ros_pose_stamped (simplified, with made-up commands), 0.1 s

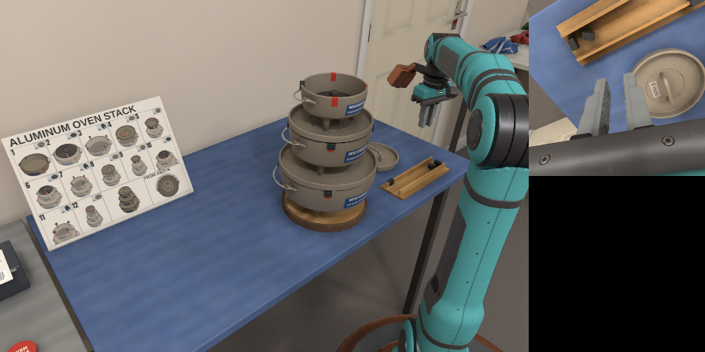R 225 -526 173, 0 1 -100, 62 79 1, 16. Camera 154 708 762, 37 -74 -57, -90 -44 -1
pose: {position: {x: 0.2252, y: -0.5257, z: 0.1732}, orientation: {x: 0.327, y: 0.945, z: 0.004, w: 0.001}}
gripper: {position: 0.0157}

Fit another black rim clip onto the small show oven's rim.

pose: {position: {x: 0.1850, y: -0.5557, z: 0.1057}, orientation: {x: 0.285, y: 0.958, z: 0.000, w: 0.002}}
